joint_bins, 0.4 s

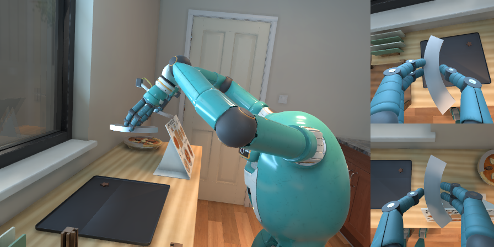R joints 124 73 -88 94 -86 77 -43, 580 -237 334, 50 -1 -87, 3 -100 3, 31, tips 0 -24 145, 12 24 146, -12 24 146. L joints 97 66 -48 98 -106 97 -51, 577 240 336, 56 5 -83, -15 -98 -15, 27, tips 0 22 145, 12 -21 146, -12 -23 146. Torso joints 469. Base. Camera 368 1040 496, 5 -98 -17, -99 -7 10

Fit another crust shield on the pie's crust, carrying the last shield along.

128 128 128 128 128 128 128 32 128 128 128 128 128 128 128 128 128 128 128 128 128 128 128 128 25 128 128 128 128 128 128 128 128 128 128 124 102 132
